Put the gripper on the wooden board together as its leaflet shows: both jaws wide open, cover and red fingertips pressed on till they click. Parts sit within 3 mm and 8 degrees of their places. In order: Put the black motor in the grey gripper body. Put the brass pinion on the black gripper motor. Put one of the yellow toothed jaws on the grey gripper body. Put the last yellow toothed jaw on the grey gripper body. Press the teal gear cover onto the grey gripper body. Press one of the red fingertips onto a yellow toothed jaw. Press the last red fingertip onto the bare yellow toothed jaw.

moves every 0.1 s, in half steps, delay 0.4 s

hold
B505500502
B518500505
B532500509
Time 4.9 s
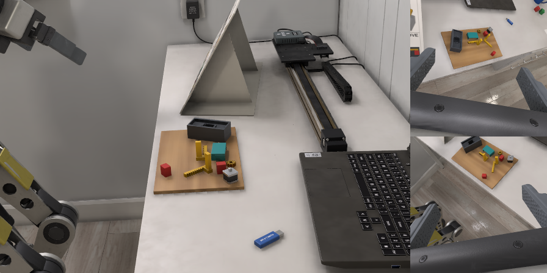C526 R437561459544567559578503438110e340525427 L444559577560558445449476418110e393558669

B539500512
B534500511
B519500506
hold
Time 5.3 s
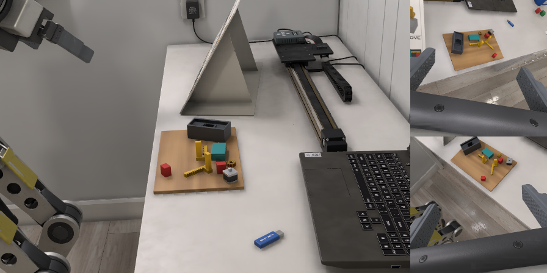C526 R442561460544567560579503439110e344525427 L448559578561558446449476417110e396558670

hold
hold
hold
hold
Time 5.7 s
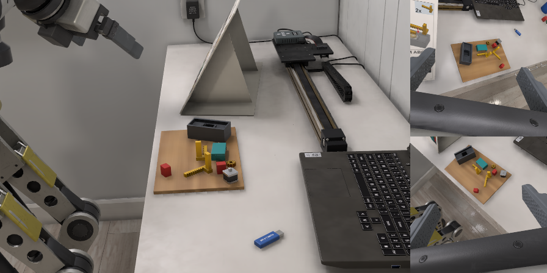C526 R457561464542567561581503441110e361525428 L461559581562559448452476416110e406558672

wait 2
R502506500500500502500
R505516497501502506500e508512492
R509530496502506510500e515522486
R513542495501508514500e524534480
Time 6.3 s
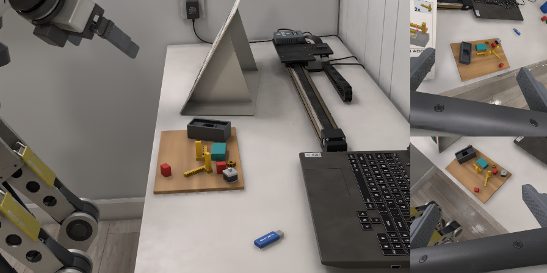C526 R456561463542567561580503441110e360525428 L459559581562558448452476416110e405558672

R520554498502508518500e536542476
R527568500500510520500e548550475
R532578505499512523500e554558476
R536584513495512524500e565560480
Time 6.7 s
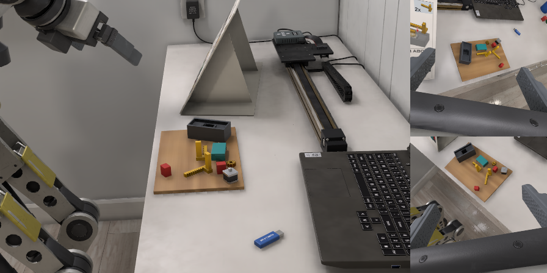C526 R457565463541568561579507439110e362527426 L459559581562558448452476416110e405558672

R541586520491512524500e572556484
R545588527489514525500e582556490
R551586536486514521500e588556499
R555580543481514516500e594554508
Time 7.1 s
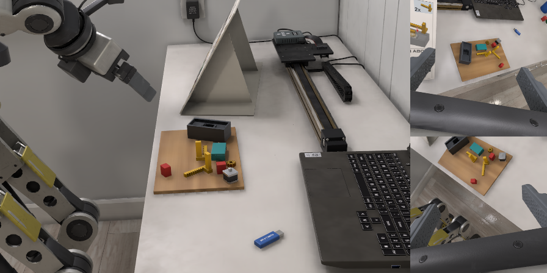C526 R462579463535573559573519434110e372538421 L459559581562558448452476416110e405558672

R555570547480514513500e593546514
R556558549479514507500e593532523
R556548549478512503500
R554536550477512497500
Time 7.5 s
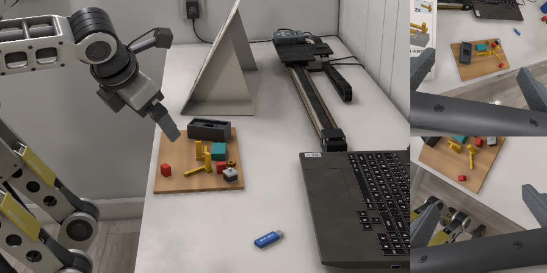C526 R472597469526583550562525426110e389550419 L459559581562558448452476416110e405558672

R547528547480512494500e568512532
R542518542484510491500e558502530
R536510535488508490500
R527508529490504494500
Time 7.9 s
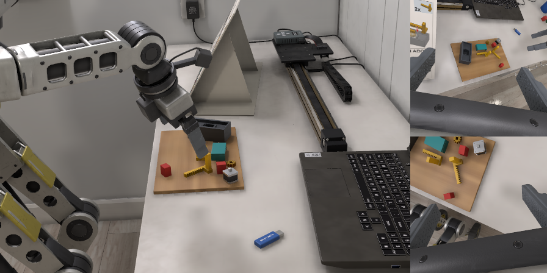C526 R484611479524591534553517417110e409559423 L459559581562559448452476416110e405558672

R518504518493502495500
R508502510497502497500
hold
hold
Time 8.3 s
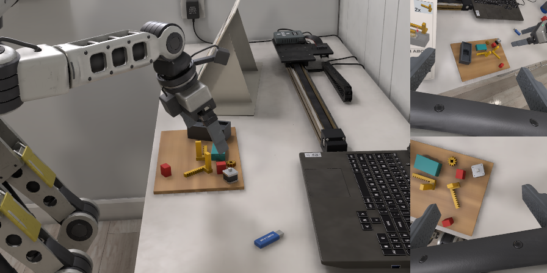C526 R494615489531593520547504412110e422561430 L459559581562558448452476416110e405558672

hold
R507514503500500500460
R511530506500500500460
R514542507500500500460
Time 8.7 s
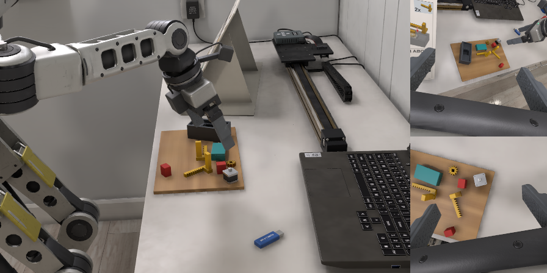C526 R496616491533593517546500411110e425561432 L459559581562558448452476416110e405558672

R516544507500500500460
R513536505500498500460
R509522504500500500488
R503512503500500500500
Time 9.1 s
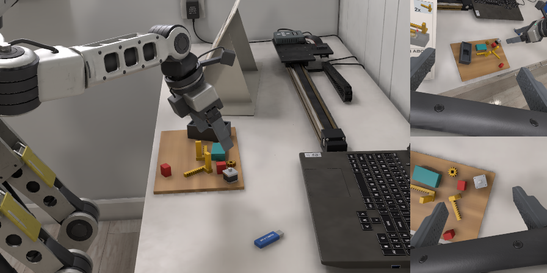C526 R497619492533593517546500411072e426563433 L459559581562558448452476416110e405558672

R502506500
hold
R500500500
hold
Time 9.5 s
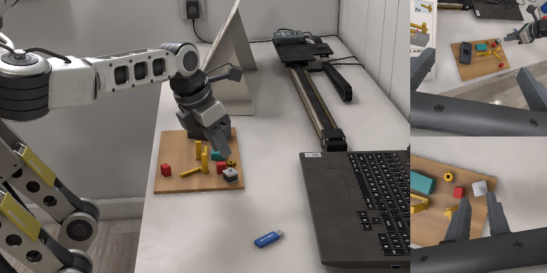C526 R500626493533593517546500411022e429566436 L459559581562559448452476416110e405558672

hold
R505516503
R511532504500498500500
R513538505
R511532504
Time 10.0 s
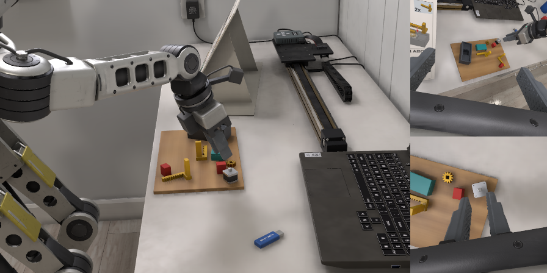C526 R500627493533593517546500411022e429566436 L459559581562558448452476416110e405558672

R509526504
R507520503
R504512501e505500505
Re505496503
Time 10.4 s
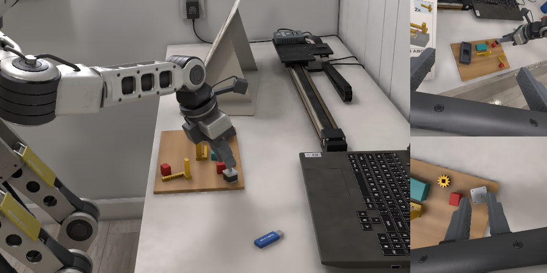C526 R502633494533593518547500412022e430568438 L459559581562559448452476416110e405558672

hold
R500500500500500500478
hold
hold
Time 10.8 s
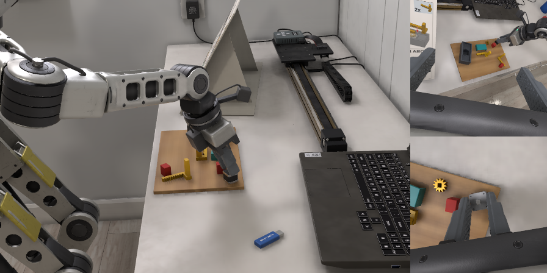C526 R504637494533593518547500412022e432570439 L459559581562558448452476416110e405558672

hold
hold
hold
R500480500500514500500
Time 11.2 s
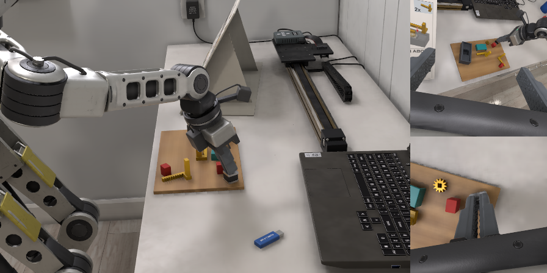C526 R504637494533593518547500412005e432570439 L459559581562558448452476416110e405558672

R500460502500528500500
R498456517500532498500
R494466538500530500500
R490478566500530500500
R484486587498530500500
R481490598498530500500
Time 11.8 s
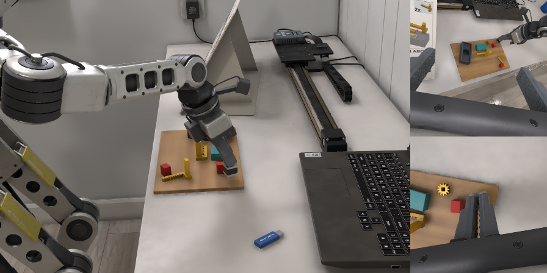C526 R504631495535593513535500406005e432568439 L459559581562558448452476416110e405558672

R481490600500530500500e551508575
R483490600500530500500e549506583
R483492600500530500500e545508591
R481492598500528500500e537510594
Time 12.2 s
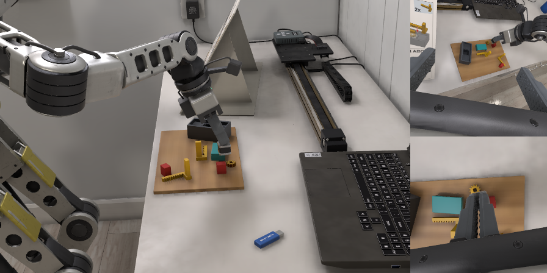C526 R501627510537593505514499401005e439569446 L459559581562559448452476416110e405558672

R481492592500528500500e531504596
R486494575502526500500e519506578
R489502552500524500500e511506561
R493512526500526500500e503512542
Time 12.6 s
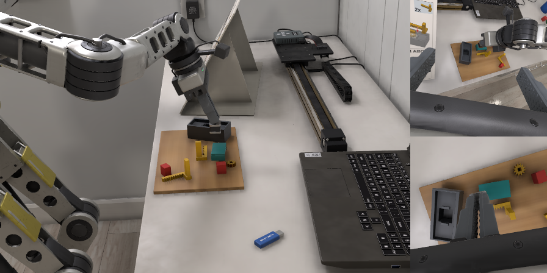C526 R497625532537593496491500400005e449571464 L459559581562559448452476416110e405558672

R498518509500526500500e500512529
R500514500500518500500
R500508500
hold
